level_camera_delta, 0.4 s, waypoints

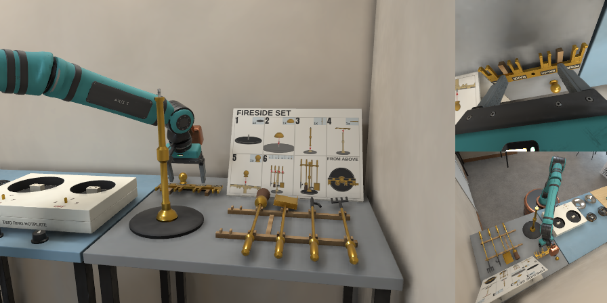R -139 368 1200, 7 94 34, -98 0 19, 97. Base. Camera 425, 0 23 97, 100 2 0

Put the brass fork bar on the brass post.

R501526505 B500500500
